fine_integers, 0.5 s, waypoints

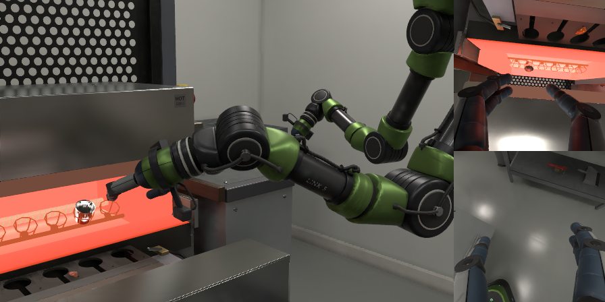R 463 -648 5, 51 -27 -82, -36 -93 8, 126, tips 0 -75 146, 12 74 147, -12 74 147. L 757 347 132, 62 -62 -48, 70 71 0, 54, tips 0 36 145, 12 -35 147, -12 -35 147. Camera 536 1137 356, 8 -98 -19, -100 -8 0
46330,-64766,534,27904,-4850,8580,12610,0,-7483,14560,1151,7361,14675,-1151,7361,14675,75723,34718,13226,8002,19510,-4729,5402,0,3602,14549,1152,-3547,14706,-1151,-3472,14657

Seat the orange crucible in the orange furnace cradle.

46348,-64770,525,27901,-4853,8589,12610,0,-7483,14560,1152,7360,14675,-1151,7361,14675,75367,35097,13484,8057,19615,-4752,5420,0,3626,14552,1152,-3588,14707,-1151,-3465,14664
